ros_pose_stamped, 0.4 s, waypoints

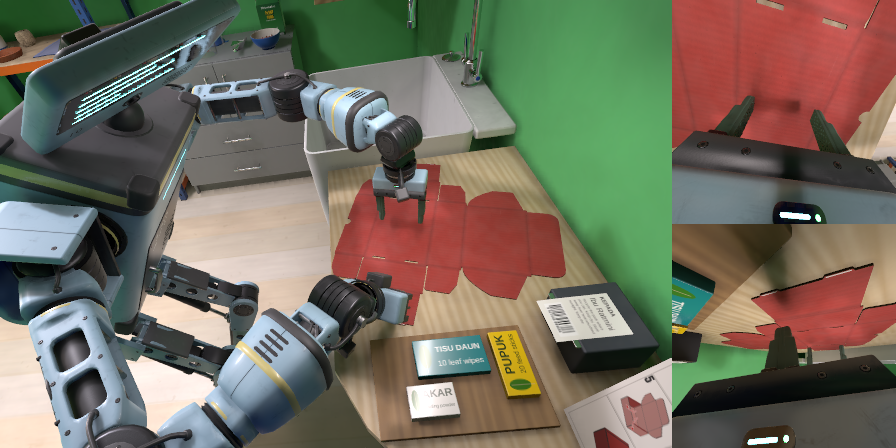R 590 -215 849, 47 52 -72, -83 53 -16, 0. L 631 15 837, 0 -1 -100, -95 32 -1, 79. Base. Camera 543 -630 1460, -7 72 -69, 99 -3 -14
right_pose: {position: {x: 0.5901, y: -0.2148, z: 0.8488}, orientation: {x: -0.473, y: 0.797, z: 0.112, w: 0.359}}
right_gripper: {position: 0.0000}
left_pose: {position: {x: 0.6309, y: 0.0146, z: 0.8373}, orientation: {x: 0.585, y: -0.811, z: 0.006, w: 0.001}}
left_gripper: {position: 0.0790}
base: {forward: 0.0000, left: 0.0000, turn_left: 0.000}

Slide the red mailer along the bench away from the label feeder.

right_pose: {position: {x: 0.5841, y: -0.2140, z: 0.8223}, orientation: {x: -0.453, y: 0.816, z: 0.083, w: 0.350}}
left_pose: {position: {x: 0.6336, y: 0.0143, z: 0.8150}, orientation: {x: 0.581, y: -0.814, z: 0.006, w: 0.001}}
